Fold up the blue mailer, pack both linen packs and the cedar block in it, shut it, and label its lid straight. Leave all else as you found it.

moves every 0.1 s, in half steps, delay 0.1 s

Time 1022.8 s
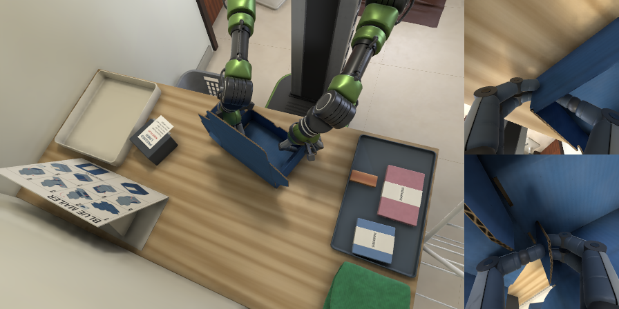C565 R463712358494592461554470422000t500497622i512510631m488510630e483635449 L519711342500600500400500492020t500524626i512488631m488486636e579638417

L499504498500492500500m500504486
L499506498500486500500i500530482m500502492
L498510496500482500500i500530480m500501498
L498514496500480500500
L498514496500478500500i500529480m500500501
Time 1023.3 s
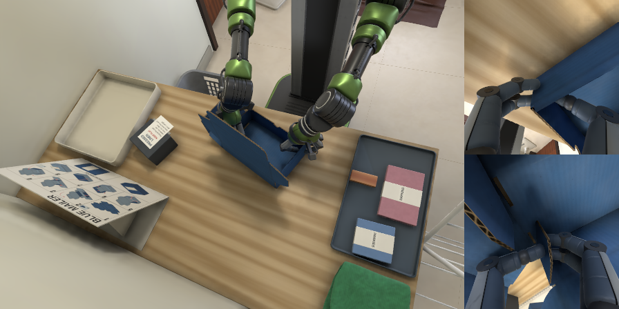C565 R463712358494592461554470422000t500497622i512510631m488510630e483635448 L519711342500600499401500487015t500520629i512489633m488486627e579638417

L498516496501478502500
hold
L498514496503488501500
hold
Lm500502497
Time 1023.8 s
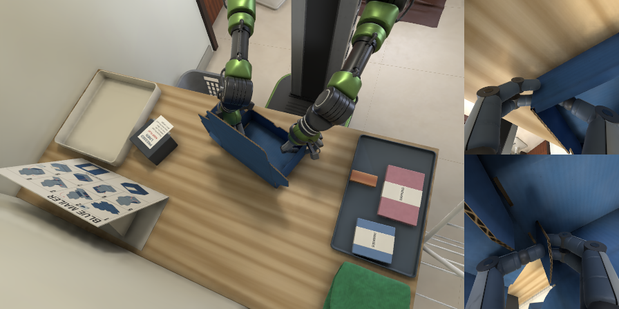C565 R463712358494592461554470422000t500497623i512510631m488510630e483635448 L519711342500600499402500478015t500519629i512490632m488485628e579638418

hold
hold
R503516505t500506497i500490495m500491496 L497516499
R503508505t500500499i500499500m500499500 L499518503
R503500505t500499500i500501500m500501500 Lt500479486i500526486
R502492504t500497500i500503500m500502500
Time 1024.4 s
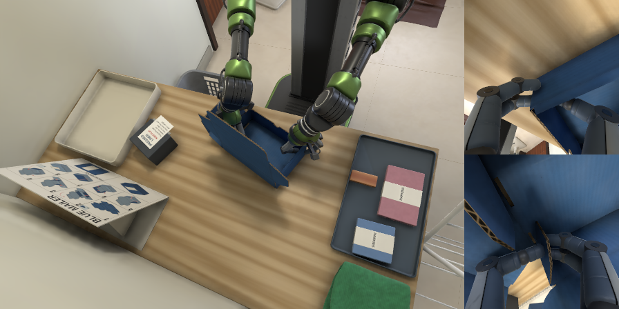C565 R463713358495592461555470422000t500496622i512510631m488510630e483635449 L519712342500600499403500478014t500518628i512490632m488485626e580638418

R502488504t500496501i500503500m500503500
R499484503t500490503i500509499m500507500
R499456503t500486505m500509500
R502424499t500489505m500506500
R519404484496494491500t500493504 Lt500484489
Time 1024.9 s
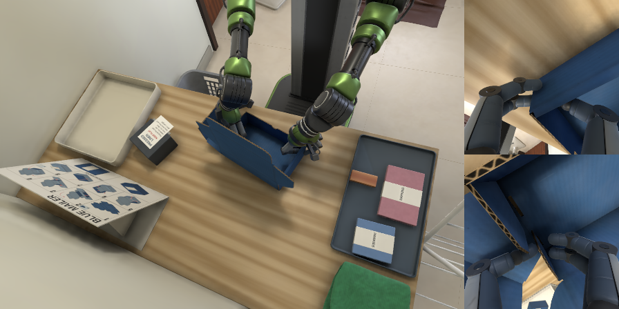C565 R463709358495592462555471422018t500484626i512519631m488519630e483635450 L519712342500600499403500477010t500515626i512492632m488484626e580638419

R540404468491484482500
R565426442485474469500
R587448423478466459500
R600466408475462452500
R606476403472462451500
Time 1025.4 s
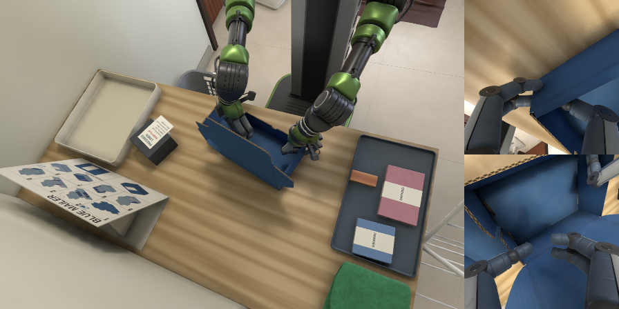C565 R476693347519587454559453435024t500479629i512520631m488520630e483634447 L519712342500600499403500476010t500516626i512492632m488484626e580638419

R607484398470468452500
R607492395469476453500
R605500395466484456500
R602508398468492460500
R587514414475498470500
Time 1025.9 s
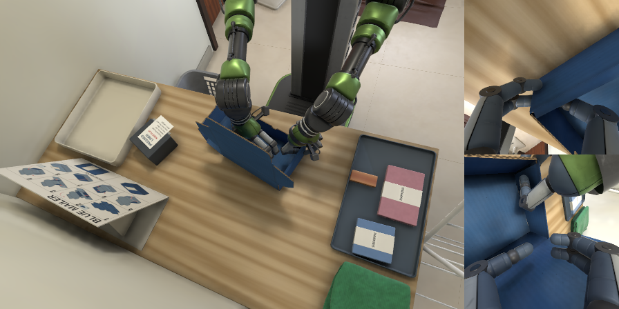C565 R495691328549568445551427455024t500479629i512520631m488520630e482631438 L519712342500600499403500476010t500516626i512492632m488484626e580638419

R570516433484500481500
R545514461
hold
hold
hold
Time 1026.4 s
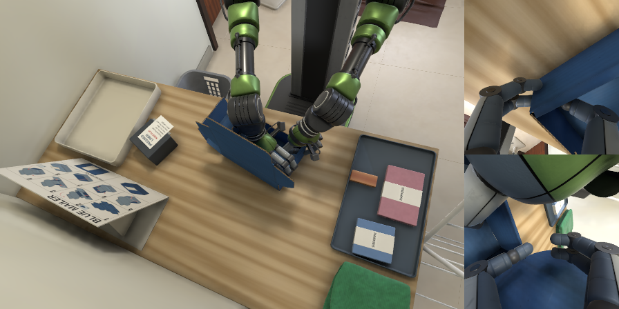C565 R507693318556557440543418462024t500479629i512520631m488520630e484627429 L519712342500600499403500476010t500516626i512492632m488484626e580638419

hold
hold
hold
R498500501
hold
hold
